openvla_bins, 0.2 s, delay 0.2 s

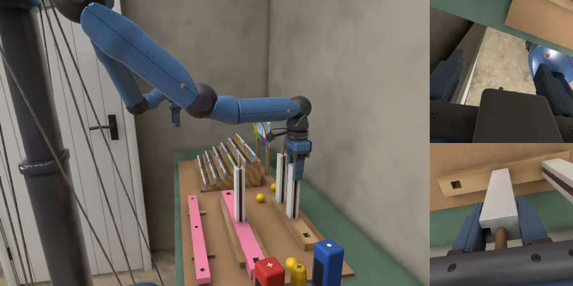R 268 103 924, 3 96 29, -14 -29 95, 40. L -221 -114 1555, 3 96 29, 30 27 -92, 94. Base. Camera 581, -3 -96 -29

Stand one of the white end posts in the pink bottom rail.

127 122 126 128 128 128 81 128 128 128 128 128 128 255 128 128 128
